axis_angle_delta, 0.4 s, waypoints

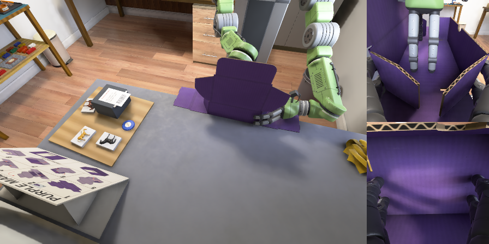R 542 -29 15, 1 0 -100, 0 100 0, 126, tips 18 -75 147, 18 74 146, -18 73 147, -18 -74 147. L 531 80 37, 2 -97 -22, -100 -2 0, 126, tips 18 75 143, 18 -75 144, -18 -75 144, -18 76 144. Base. Camera 1114 -32 645, -55 -22 -81, -31 95 -4

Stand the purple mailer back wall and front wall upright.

right position: -0.2 0.0 -0.7; rotation: -0.24 0.85 0.48 0.8; gripper: 11.8; thumb: -0.1 0.5 0.1; index: 0.0 -0.1 0.1; middle: 0.0 -0.1 0.0; ring: 0.0 0.4 0.1
left position: 0.4 -0.1 -0.4; rotation: -0.18 0.12 -0.98 0.4; gripper: 11.9; thumb: 0.0 -0.7 0.2; index: 0.0 1.5 0.5; middle: 0.0 4.1 0.6; ring: 0.0 -4.3 0.7
base: 0.0 0.0 0.0
